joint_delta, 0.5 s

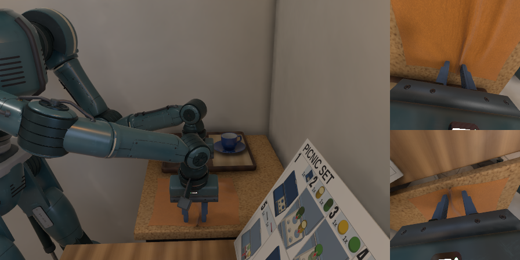R joints 75 11 -103 55 -79 61 -62, 544 -33 15, -5 25 -97, -98 -20 0, 33. L joints 29 -2 -9 80 2 -109 111, 502 165 13, 0 0 -100, -98 -19 0, 27. Torso joints 431. Camera 719 -799 549, -20 91 -36, 98 21 -2

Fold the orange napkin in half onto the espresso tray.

R495493500486502503493477 L498501501495502506497482
